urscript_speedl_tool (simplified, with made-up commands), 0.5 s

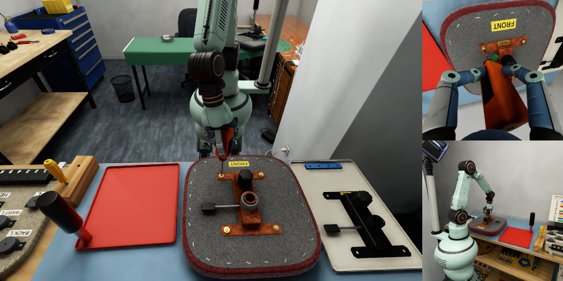R 43 451 462, 21 96 -16, 80 -26 -53, 38, tips 0 -22 144, 22 14 145, -29 17 146. Base. Camera 679, 1 68 73, 100 -1 0

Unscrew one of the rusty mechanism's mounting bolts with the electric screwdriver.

speedl(in_tool([-0.001, -0.001, -0.002, 0.00, 0.00, 0.00]), a=5)
rq_move(213)
set_thumb([0.000, 0.000, 0.000])
set_index([0.000, 0.000, 0.000])
set_middle([0.000, 0.000, 0.000])
set_base([0.000, 0.000, 0.000])
